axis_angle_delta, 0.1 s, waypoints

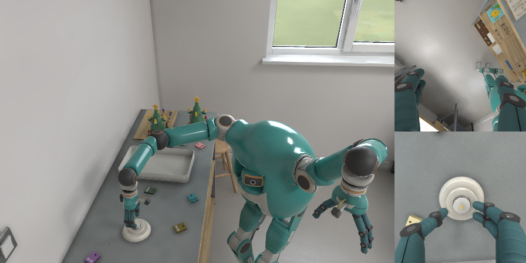R 618 -213 72, 0 0 -100, 77 64 0, 46, tips 0 -32 146, 12 31 146, -12 31 147. L 358 513 434, 0 0 -100, 0 -100 0, 126, tips 0 75 145, 12 -74 147, -12 -74 147. Base. Camera 1056 760 1180, -53 -65 -55, -76 65 -3

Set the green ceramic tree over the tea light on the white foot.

right position: -1.2 -1.4 2.8; rotation: -0.50 0.86 0.07 0.2; gripper: 4.7; thumb: 0.0 -0.1 0.0; index: 0.0 0.1 0.0; middle: 0.0 0.1 0.0
left position: 0.0 0.0 0.0; rotation: 0.74 -0.15 -0.66 0.1
base: 0.0 0.0 0.0
